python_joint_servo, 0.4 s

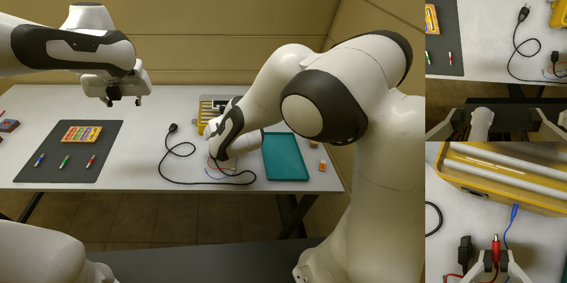R joints 56 21 -24 139 17 -2 6, 563 -103 87, 42 10 -90, 21 -98 0, 10. L joints 15 -15 -1 132 0 63 14, 512 252 315, 0 0 -100, 0 -100 0, 80. Camera -84 -5 735, 69 -4 -72, -6 -100 0
right.servo_j([0.972, 0.375, -0.420, 2.423, 0.297, -0.043, 0.096])
right.gripper.move(0.010)
left.servo_j([0.254, -0.267, -0.019, 2.301, -0.005, 1.108, 0.238])
left.gripper.move(0.080)

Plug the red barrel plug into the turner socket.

right.servo_j([0.965, 0.459, -0.509, 2.398, 0.362, -0.050, 0.200])
right.gripper.move(0.000)
